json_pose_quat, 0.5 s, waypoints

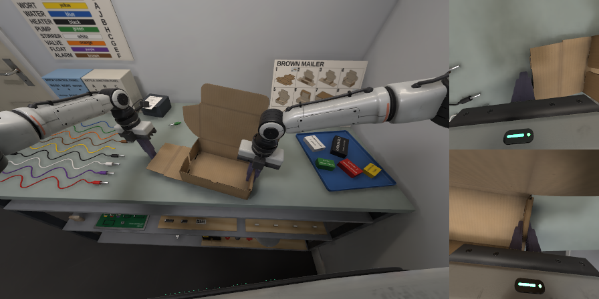R 442 -137 17, 4 7 -100, -37 -93 -8, 9. L 591 245 15, -5 -13 -99, -35 -93 14, 0. Base. Head -6 48. Camera 148 -8 516, 66 -7 -74, -11 -99 0
{"right": {"position": [0.442, -0.137, 0.017], "rotation": [0.037, -0.981, 0.188, -0.011], "gripper": 0.009}, "left": {"position": [0.591, 0.245, 0.015], "rotation": [0.067, 0.981, -0.180, -0.014], "gripper": 0.000}, "base": [0.000, 0.000, 0.000], "head": [-0.105, 0.839]}

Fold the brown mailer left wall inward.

{"right": {"position": [0.442, -0.136, 0.017], "rotation": [0.005, -0.982, 0.189, -0.002], "gripper": 0.000}, "left": {"position": [0.580, 0.215, 0.055], "rotation": [0.113, 0.976, -0.183, -0.023]}}
